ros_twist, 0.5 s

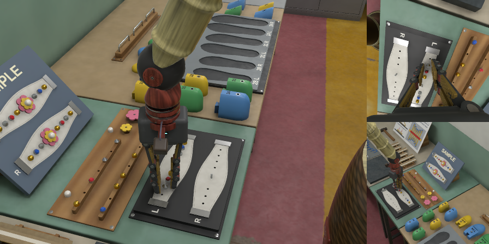R 538 -36 37, 0 0 -100, 96 26 0, 21. Camera 362 523 651, 19 -77 -62, -97 -24 0

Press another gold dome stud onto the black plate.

twist: {linear: {x: 0.004, y: 0.001, z: 0.037}, angular: {x: 0.00, y: 0.00, z: 0.00}}
gripper: {position: 0.021}
